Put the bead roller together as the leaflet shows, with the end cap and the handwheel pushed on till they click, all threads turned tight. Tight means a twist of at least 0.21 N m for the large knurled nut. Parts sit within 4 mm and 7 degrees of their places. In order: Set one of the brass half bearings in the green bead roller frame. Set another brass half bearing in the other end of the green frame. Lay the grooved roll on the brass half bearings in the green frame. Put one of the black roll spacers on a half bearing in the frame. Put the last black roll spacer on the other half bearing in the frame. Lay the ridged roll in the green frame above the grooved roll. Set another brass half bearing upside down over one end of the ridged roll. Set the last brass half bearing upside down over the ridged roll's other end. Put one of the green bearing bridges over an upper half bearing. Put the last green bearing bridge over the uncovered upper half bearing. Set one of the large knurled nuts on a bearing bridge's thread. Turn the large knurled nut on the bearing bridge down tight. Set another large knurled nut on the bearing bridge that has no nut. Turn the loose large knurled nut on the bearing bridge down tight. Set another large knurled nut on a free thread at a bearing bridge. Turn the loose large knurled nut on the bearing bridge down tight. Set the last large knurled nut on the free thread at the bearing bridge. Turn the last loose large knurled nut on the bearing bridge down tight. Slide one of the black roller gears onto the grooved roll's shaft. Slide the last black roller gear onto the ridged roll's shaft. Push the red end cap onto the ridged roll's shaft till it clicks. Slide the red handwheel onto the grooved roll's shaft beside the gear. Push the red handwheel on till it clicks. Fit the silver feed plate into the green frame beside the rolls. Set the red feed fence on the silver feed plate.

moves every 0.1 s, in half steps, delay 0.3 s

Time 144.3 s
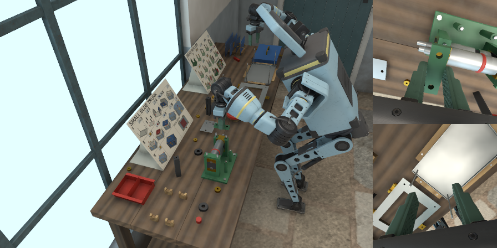C538 R600709715500600500584500554050e662686749 L527723521501600501462501407023e585701482

hold
hold
hold
hold
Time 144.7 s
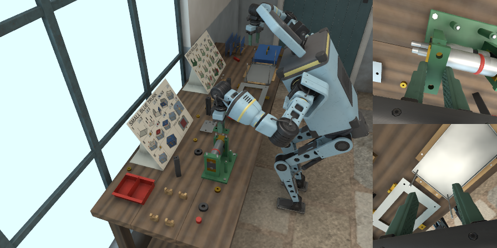C538 R600709715500600500584500554050e662686749 L527726521500600501462501408023e586702482

hold
L500502500
L500506500
L500510500
L500510500
L500510500
L500510500
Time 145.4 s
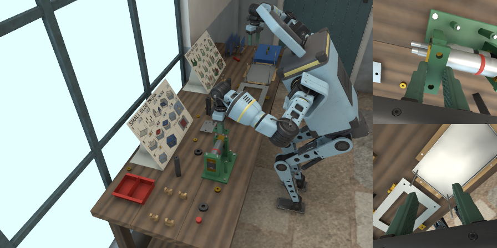C538 R600709715500600500584500554050e662686749 L527727521500600501462501408023e587702482

L500510498
L500508498
L500510500
L500510500
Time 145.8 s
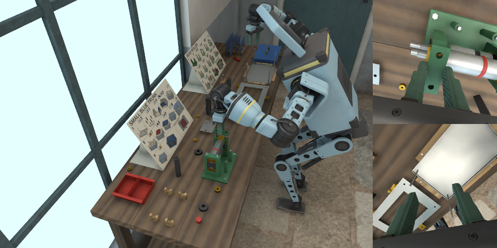C538 R600709715500600500584500554050e662686749 L527730521500600501462501408023e587703481

L500510500
L500510500
L500512500
L500512500
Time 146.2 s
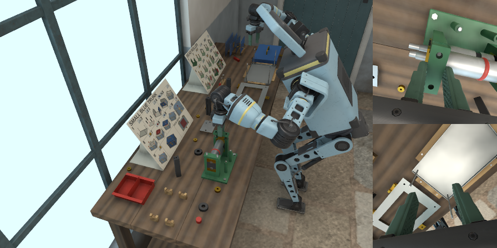C538 R600709715500600500584500554050e662686749 L527732520500600501462501408023e588704481

L500510500
L500510500
L500510500
L500510500
